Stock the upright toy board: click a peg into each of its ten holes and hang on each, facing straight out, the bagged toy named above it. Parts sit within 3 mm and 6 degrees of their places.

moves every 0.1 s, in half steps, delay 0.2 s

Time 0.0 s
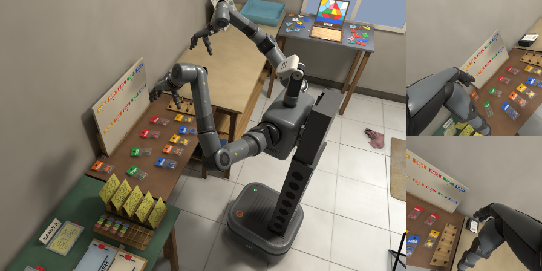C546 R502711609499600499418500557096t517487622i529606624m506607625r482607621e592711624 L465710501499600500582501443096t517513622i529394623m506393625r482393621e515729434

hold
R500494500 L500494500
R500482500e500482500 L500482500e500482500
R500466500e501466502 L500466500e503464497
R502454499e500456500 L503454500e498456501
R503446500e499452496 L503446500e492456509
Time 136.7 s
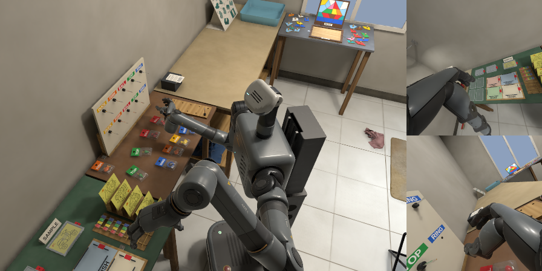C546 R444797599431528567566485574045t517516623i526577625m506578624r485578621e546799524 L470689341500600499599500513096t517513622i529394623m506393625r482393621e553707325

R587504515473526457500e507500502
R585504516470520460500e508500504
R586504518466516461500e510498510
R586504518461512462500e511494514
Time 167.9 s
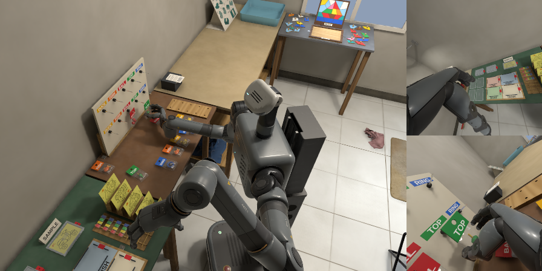C546 R423809598408506538538498593054t517507623i526578625m506577625r485576621e543795535 L470688341500600499599500513096t517513622i529394623m506393625r482393621e553707325

R491500505
R482500509502500499500
R476500512
R475500510
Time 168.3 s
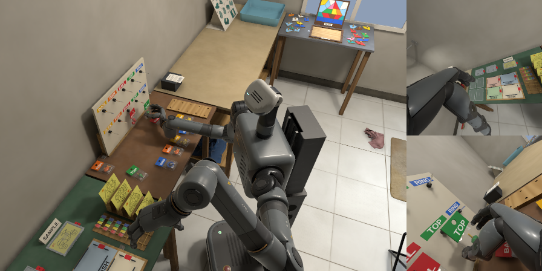C546 R423809598408507538538498593054t517507623i526578625m506577625r485576621e542795535 L470688342500600499599500513096t517513622i529394623m506393625r482393621e553707325

R475500510
R475500510
R478500510
R481502508
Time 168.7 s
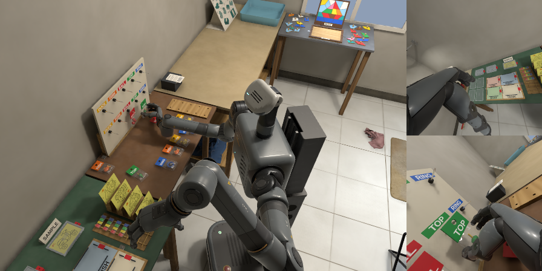C546 R417809601408507538538497593054t517507623i526578625m506577625r485576621e536794536 L470688342500600499599501513096t517513622i529394623m506393625r482393621e553707325

R488504504
R494506502
hold
hold
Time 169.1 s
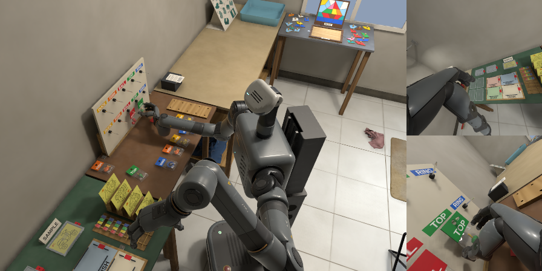C546 R413809603408507538538497593054t517507623i526578625m506577625r485576621e531793537 L470688342500600499599500513096t517513622i529394623m506393625r482393621e553707325

R500500500
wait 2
Rt500507500r500499500
R500502500t500502500i500499500m500499500r500499500
R502502499t500499500i500501500m500501500r500501500
Rt500499500i500502500m500502500
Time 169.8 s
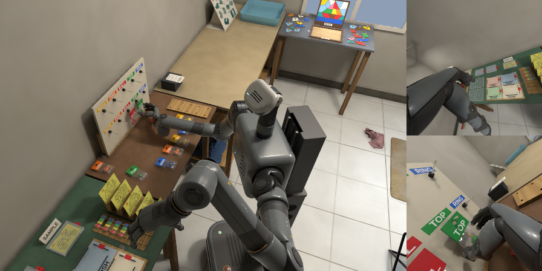C546 R413810603408507538538497593054t517507623i526578625m506577625r485576621e530792537 L470688342500600499599500513096t517513622i529394623m506393625r482393621e553707325

R503502500t500498500i500502500m500502500r500503500
R504500499t500498500i500503500m500503500r500503500
R507500497t500495500i501507500m500507500r499508500
R513500494t500491500i501513500m500514500r499515500
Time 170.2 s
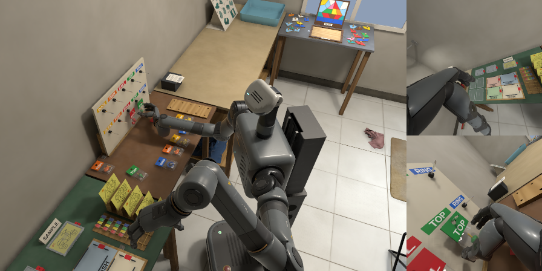C546 R413810603408507538538497593057t517506623i527580625m506579625r485577621e531792536 L470688342500600500599501513096t517513622i529394623m506393625r482393621e553707325

R530500489t500487500i502516500m500518500r498517500e535506505
R546500484t500492500r499514500
R547498482500512487500t500498500
R540498483501526473500
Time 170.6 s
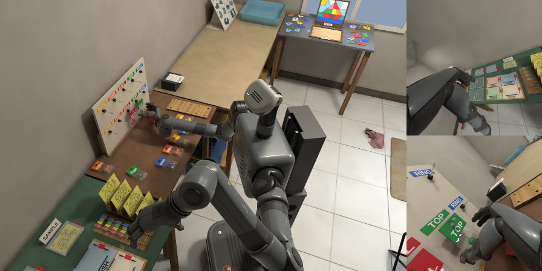C546 R415810602408507538538497593073t517499624i527589625m506589625r484588621e535793537 L470688342500600499599500513096t517513622i529394623m506393625r482393621e553707325

R530498486500534464500
R521500488496536460500
R518500491489532455500
R517498496481526454500
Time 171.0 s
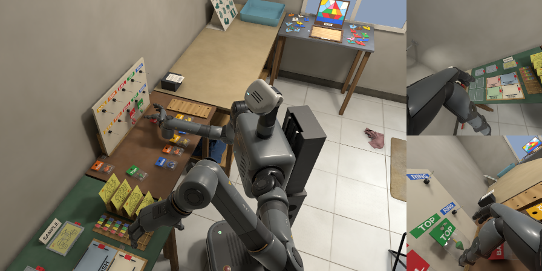C546 R426810598417522552551490586088t517494624i528598625m506599625r483598621e539796533 L471688342500600499599501513096t517513622i529394623m506393625r482393621e553707325

R519496498475520456500
R517498496471514454500
R517500499466508455500
R516498500463502458500e469484515
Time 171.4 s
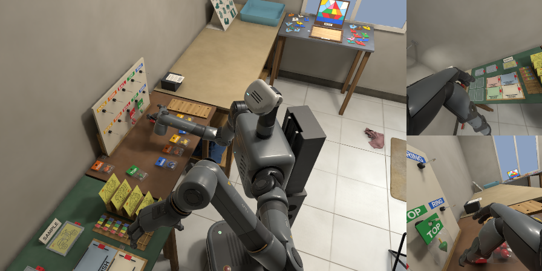C546 R431811597441553561562481576088t517494624i528598625m506599625r483598621e532796530 L470688342500600499599500513096t517513622i529394623m506393625r482393621e553707325

R517498502460496460500e473484517
R517498502458490464500e466490496
R515500503456486468500e457494476
R513504503458484470500e451490471
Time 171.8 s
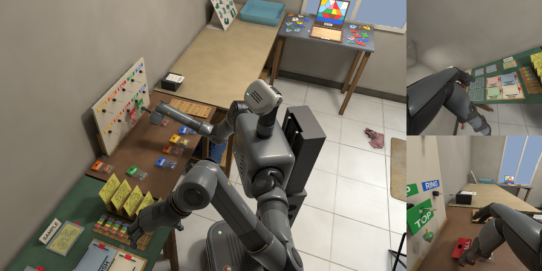C546 R435812596464583543558483580088t517494624i528598625m506599625r483598621e525793532 L470688341500600500599500513096t517513622i529394623m506393625r482393621e553707325

R508512504468488477500e460488479
R504518502482492487500e476492489
R503512503492496493500
R501504502
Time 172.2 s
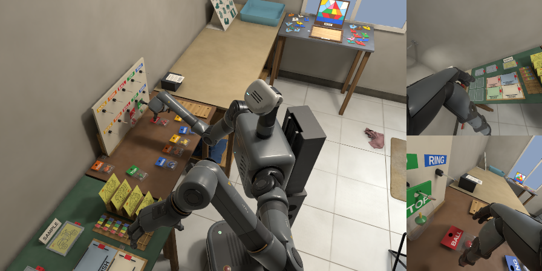C546 R439814595481597513547498588088t517494624i528598625m506599625r483598621e516791527 L470688341500600500599500513096t517513622i529394623m506393625r482393621e553707325

hold
hold
hold
hold
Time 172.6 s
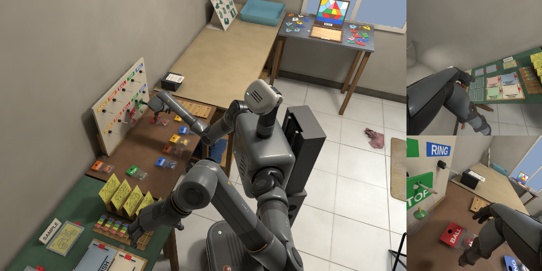C546 R439816596483598509545500589088t517494624i528598625m506599625r483598621e515790527 L470688342500600499599501513096t517513622i529394623m506393625r482393621e553707325

hold
R501518502498500501500t500505500i500496500m500496500r500495500e496504485
R501536502e493506472
R500544500i500496500m500496500r500495500
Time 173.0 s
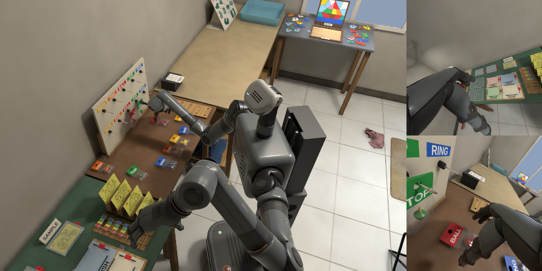C546 R439816596483598509545500589087t517495624i528598625m506599625r483598621e515790527 L470688342500600499599501513096t517513622i529394623m506393625r482393621e553707325

R499542498t499504500i500496500m500495500r500495500
R500532500t499504500i500496500r500495500
R501522502i500496500m500495500r500495500
R501512502t500504500i500496500m500495500r500495500
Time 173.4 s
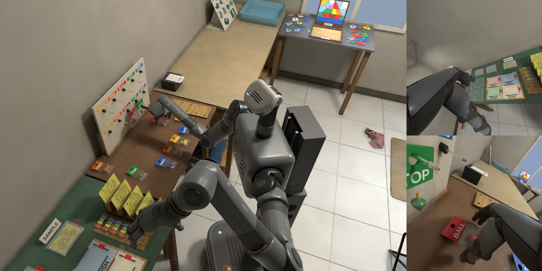C546 R439825596483598508545500589076t517501624i528592625m506593625r483592621e514791523 L470688341500600500599500513096t517513622i529394623m506393625r482393621e553707325

Rt500504500i500496500m500495500r500495500
Ri500496500m500495500r500495500
Rt500503500i500496500m500495500r500495500
Rt500503500i500496500m500495500r500495500
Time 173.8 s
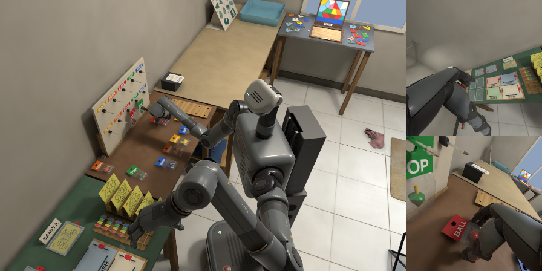C546 R439827596483598508545500589066t517505624i527587625m506587625r484586621e514792523 L470688342500600500599500513096t517513622i529394623m506393625r482393621e553707325

Rt500504500i500496500m500495500r500495500
Ri500496500m500495500r500495500
Rt500504500i500495500m500495500r500495500
Rt500499500i500495500m500494500r500495500
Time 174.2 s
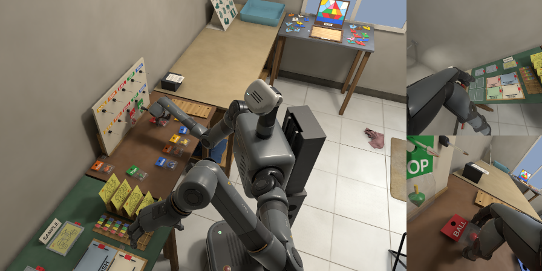C546 R439827596483598508545500589057t517509624i527583625m506581625r484580621e514792523 L470688342500600499599500513096t517513622i529394623m506393625r482393621e553707325

Ri500495500m500500499r500501500
Rt500504500i500499500m500500499r500499500
Rt500510500i500499500m500500499r500499500
Rt500511500m500498500r500499500
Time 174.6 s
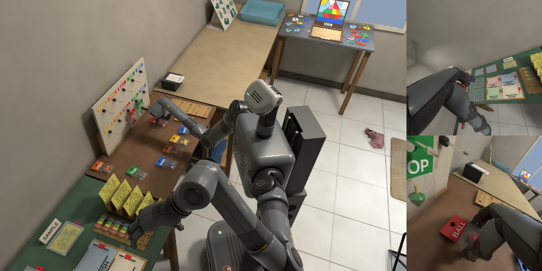C546 R439827596483598508545500589055t517507624i526578625m506578625r485577621e514792523 L470688342500600499599501513096t517513622i529394623m506393625r482393621e553707325

Ri500497500m500497500
R500496500i500496499
R502478499m500496499
R505456496501500502500
